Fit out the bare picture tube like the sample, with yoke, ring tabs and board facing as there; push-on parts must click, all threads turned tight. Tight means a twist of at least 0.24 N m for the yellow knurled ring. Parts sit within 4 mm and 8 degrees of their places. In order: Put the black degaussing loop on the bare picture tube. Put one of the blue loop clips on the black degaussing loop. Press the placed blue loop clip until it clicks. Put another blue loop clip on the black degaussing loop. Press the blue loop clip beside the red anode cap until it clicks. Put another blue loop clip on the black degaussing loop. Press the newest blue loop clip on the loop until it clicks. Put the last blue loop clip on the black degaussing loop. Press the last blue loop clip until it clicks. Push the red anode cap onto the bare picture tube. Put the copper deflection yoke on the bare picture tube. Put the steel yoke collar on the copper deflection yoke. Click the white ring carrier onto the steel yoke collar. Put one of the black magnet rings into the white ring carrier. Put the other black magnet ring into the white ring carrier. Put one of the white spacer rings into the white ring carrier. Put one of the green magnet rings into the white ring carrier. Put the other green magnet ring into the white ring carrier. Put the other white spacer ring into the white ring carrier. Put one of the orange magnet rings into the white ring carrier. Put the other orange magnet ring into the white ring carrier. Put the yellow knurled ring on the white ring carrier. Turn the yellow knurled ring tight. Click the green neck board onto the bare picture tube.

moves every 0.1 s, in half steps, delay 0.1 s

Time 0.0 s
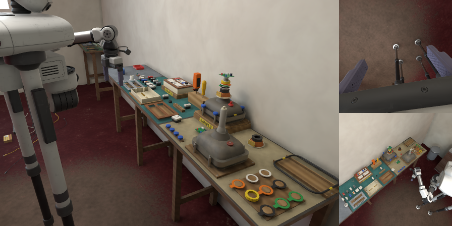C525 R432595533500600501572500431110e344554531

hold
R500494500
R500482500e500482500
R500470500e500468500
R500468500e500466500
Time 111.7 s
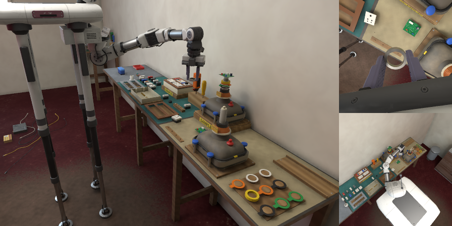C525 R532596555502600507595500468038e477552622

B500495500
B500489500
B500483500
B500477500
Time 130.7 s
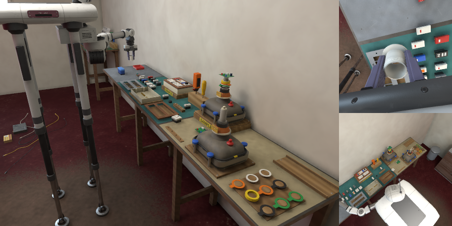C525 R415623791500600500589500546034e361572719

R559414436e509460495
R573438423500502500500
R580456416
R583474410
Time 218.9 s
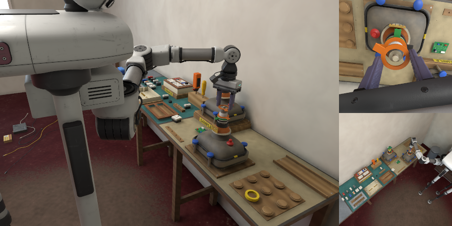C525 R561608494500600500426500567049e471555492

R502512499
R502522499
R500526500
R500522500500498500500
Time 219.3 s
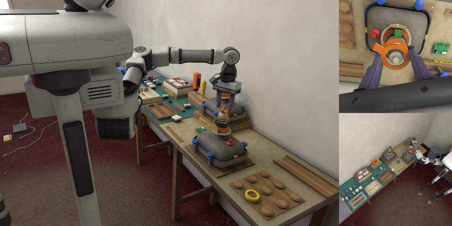C525 R561611494500600500426500567049e471556492

R500516500500486500500
R500512500500470500500
R500508500500464500500
R500504500500462500500
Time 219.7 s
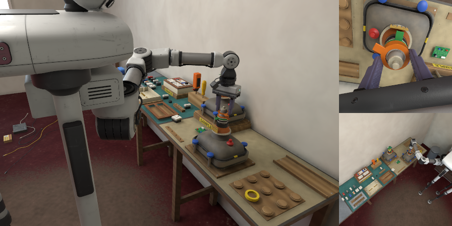C525 R561615494500600500419500559049e471557492

R500502500500462500500
R500504500500466500500
R500512500500478500500
R500518500500492500510
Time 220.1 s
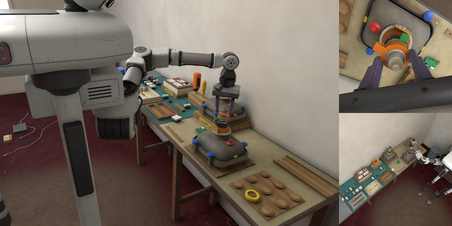C525 R561615494501600500406500535049e471556492

R500514500500500500509
hold
R500502500500500500500
hold
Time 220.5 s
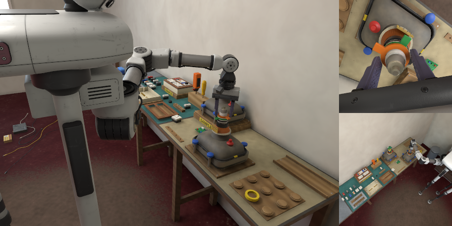C525 R561618494500600500405500532059e471557492

hold
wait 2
R501478497
R499456491500500500504
R498458462
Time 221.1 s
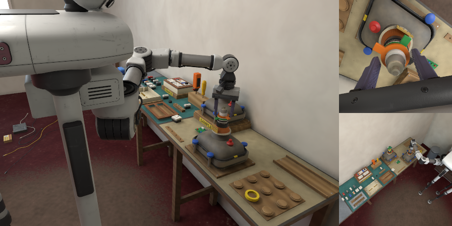C525 R561617494500600500405500531058e471556492

R492480430
R493518408
R494552401e511512503
R496570397e524522504
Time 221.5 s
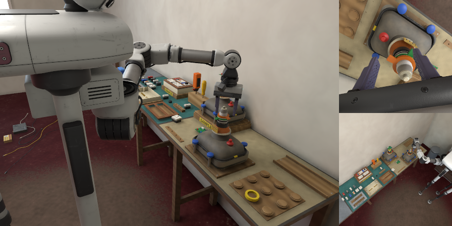C525 R560612481501600500405501531062e471552491

R502572398e536522502
R512572399e555524497
R523572402
R532572406
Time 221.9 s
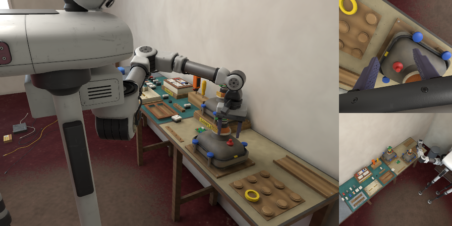C525 R561628459501600500405501532062e478556491

R540572408
R548570410500498500500
R553568414
R553564421500500500500
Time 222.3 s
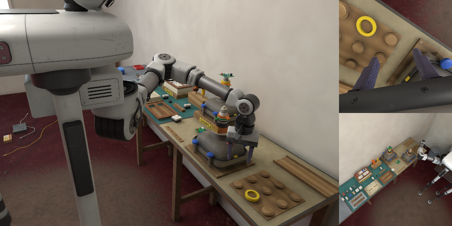C525 R570643439500600500405500531062e497563487

R546560430
R532550453500500500500
R518540475
R506524491
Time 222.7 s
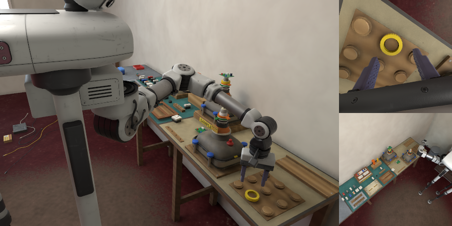C525 R580656425500600500405500531062e513571479

R502508496
hold
hold
R500522500
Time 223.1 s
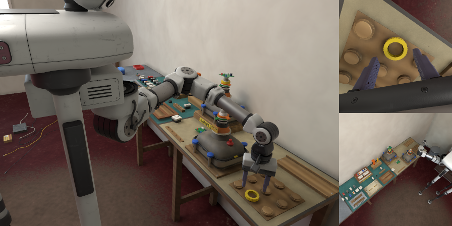C525 R581659423500600500405500531062e515573478

R500544500
R500550500
R500540500
R500522500
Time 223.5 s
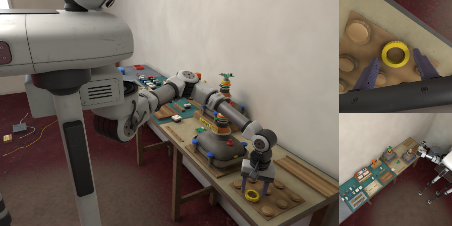C525 R581667423500600500405500531062e516577478

R500508500
hold
R500500500500500500477
hold
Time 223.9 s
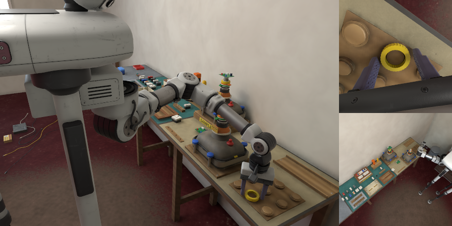C525 R581669423500600500405500531062e516578478

hold
hold
hold
hold
R500476500500500500490
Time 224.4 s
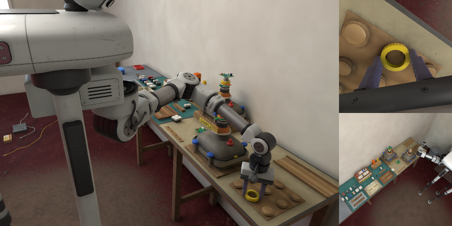C525 R581669423500600500405500531049e516578478

R498448501
R497418511500496500500e478464513
R493402523500492500500e466454518
R488396542500484500500e456442520
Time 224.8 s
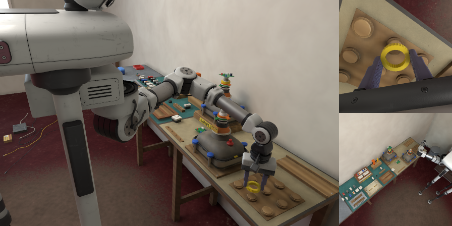C525 R580656425500600500404500529049e514573479

R483398561501478502500
R479408578499472503500
R476420592498468501500
R475426597500464500500
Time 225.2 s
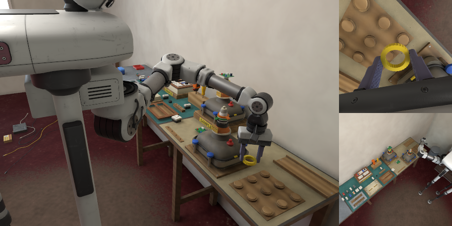C525 R576636439500600500401500512049e503561484

R474428600500464500500
R474430600501464502500
R474430600501464502500e439490516
R476430599500464500500e445506517
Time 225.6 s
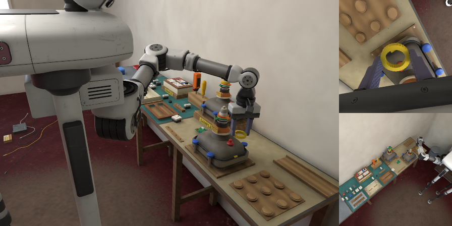C525 R570620460500600500401500485049e487553488

R474430600500464500500e451498511
R474430600501464502500e456476501
R475434597501464502500
R478462588500468500500
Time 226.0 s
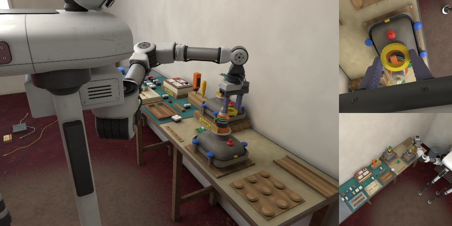C525 R565605482500600500409500459049e476551490

R481496572502476499500
R490526541500486500500
R497538514
R501528502
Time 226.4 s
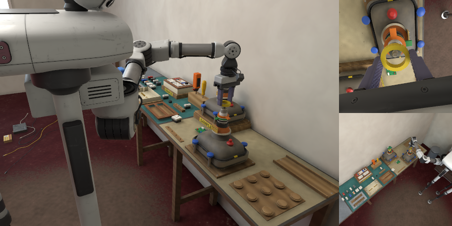C525 R561605494500600499416500446049e471550490

hold
hold
hold
R499512498
R499524498
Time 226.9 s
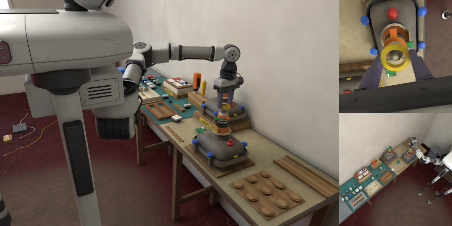C525 R561607494500600500416500446049e471552491

R500528500
R500522500500496500500
R500516500500484500500
R500512500500470500500
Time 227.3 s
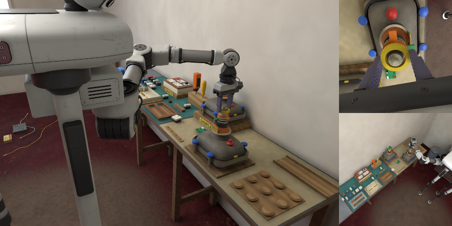C525 R561612494500600500417500445049e471554491

R500508500500464500500
R500504500500464500500
R500502500500462500500
R500502500500464500500
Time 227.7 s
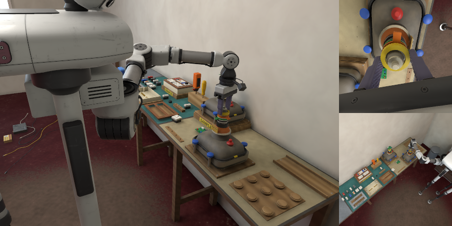C525 R561614494500600500432500427049e471553491

R500504500500478500500
R500506500
hold
R500506500
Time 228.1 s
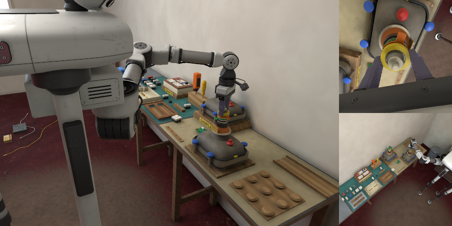C525 R561615494500600500446500416049e471552491

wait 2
R500506500500528500500
R500506500500558500500e500524507
R500506500500584500500
R500504500500604500500
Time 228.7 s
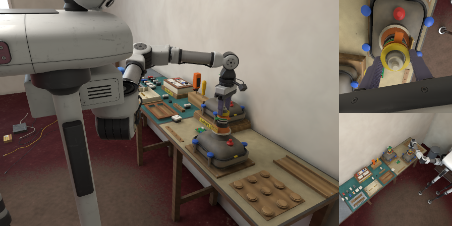C525 R561615494500600500430500428049e471554491

R500504500499614498500
R500504500499616498500
R500504500500616500500
R500504500500616500500
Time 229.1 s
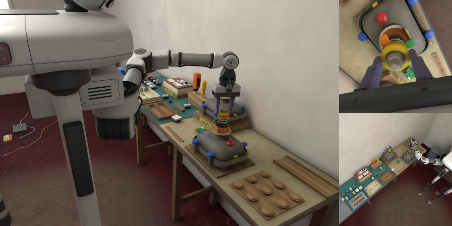C525 R561615494500600500400500498049e471559493

R500504500500614500500
R499504498500614500500
R499504498500616500500
R499504498500616500500
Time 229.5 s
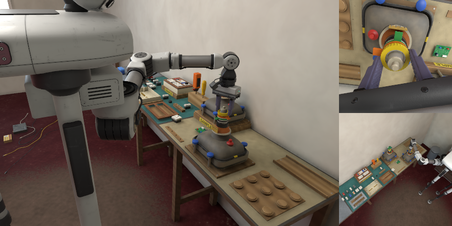C525 R561615494500600500431500572049e472563494

R500504500500616500500
R500502500500616500500
R500502500500616500500
R500502500500616500500
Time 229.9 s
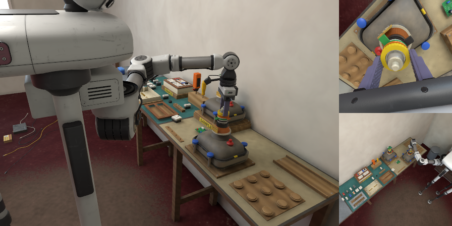C525 R561615494500600501508499600049e472566494

R500502500500614500500
R498502501500612500500
R498502501500612500500
R498502501500614500500
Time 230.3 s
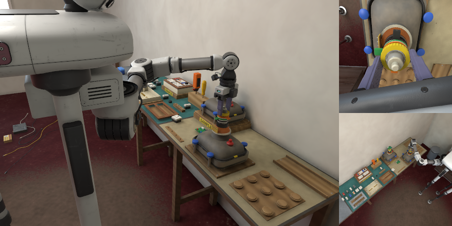C525 R561615494500600501579499561049e472569495

R498502501500614500500
R498502501500614500500
R498502501500612500500
R498500501500612500500
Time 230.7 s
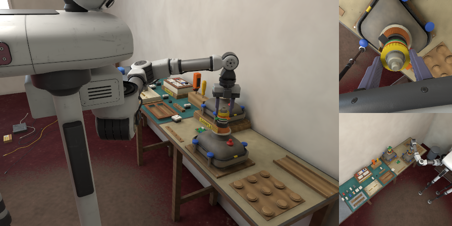C525 R561615494501600501598499482049e472571495

R498500501500614500500
R498500501500610500500
R500500500500590500500
R500500500500566500500
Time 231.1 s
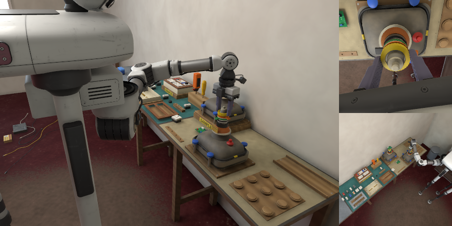C525 R561615494501600500554500416049e472573495

R500500500500542500500
R498500501500524500510
hold
hold
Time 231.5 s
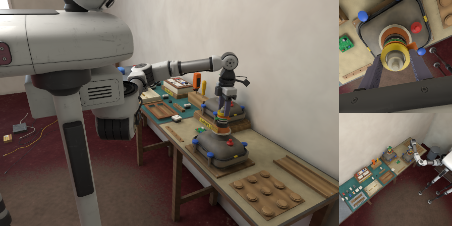C525 R561615494501600500521500402049e472574495

hold
R500500500
hold
R502500499500496500500
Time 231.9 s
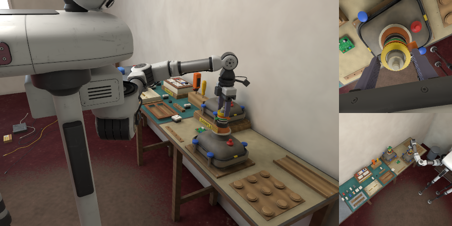C525 R561615494501600500520500402059e472574495

R500498500500472500500
R500498500500444500500
R500500500500414500500e500498500
R500500500500394500500
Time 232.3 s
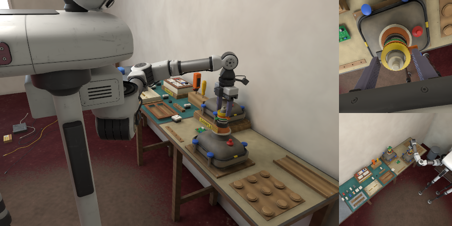C525 R561615494501600500547500412059e472573495

R502500499498386501500
R500500500498384501500
R500500500501384502500
R500500500501384502500
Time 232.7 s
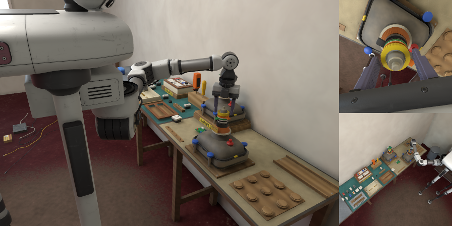C525 R561615494501600501597500476059e472572495

R502500499500384500500e502494499
R500500500500382500500
R500500500500382500500
R500500500500384500500
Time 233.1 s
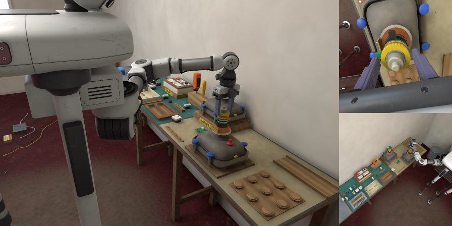C525 R561615494500600501582500558059e472570495

R500500500500384500500
R500500500500384500500
R500500500498384501500
R500500500498384501500e499490498
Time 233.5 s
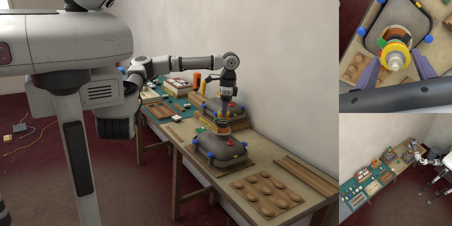C525 R561615494499600501510500600059e472566494

R500500500500384500500
R500500500501384502500
R500500500501384502500
R500500500500384500500
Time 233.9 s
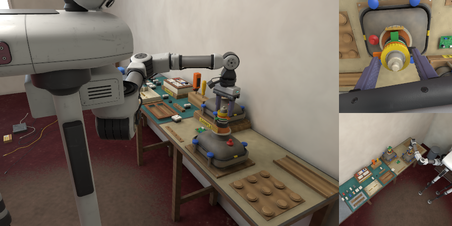C525 R561615494499600500431500573059e472563494

R500500500500384500500
R498500501500388500500e498486497
R500500500500412500500
R500500500500440500480
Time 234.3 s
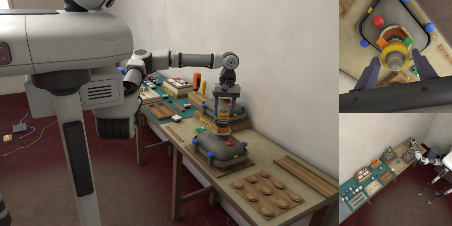C525 R561615494500600499400500499059e471559493

R500500500500470500500
R500500500500490500500
hold
hold
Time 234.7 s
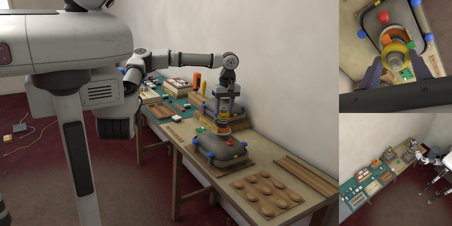C525 R561615494500600500402500480049e471558493

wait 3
R500500500500528500500
R500500500500558500500
R500500500500586500500
R500500500500604500500
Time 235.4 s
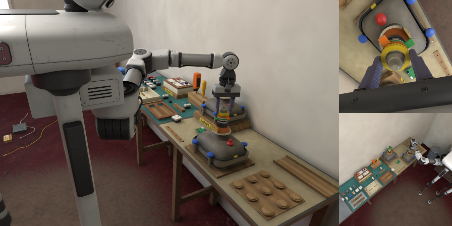C525 R561615494500600500400500500049e471559493

R500500500500612500500
R500500500500614500500
R500500500500616500500
R500500500500616500500
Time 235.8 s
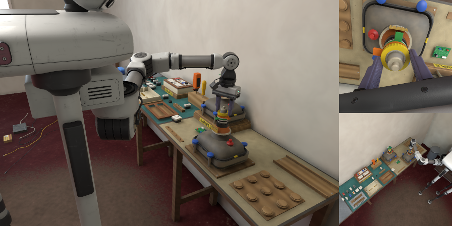C525 R561615494500600500430500571049e472563494

R500500500500614500500
R500500500500614500500
R500500500500614500500
R500500500500616500500
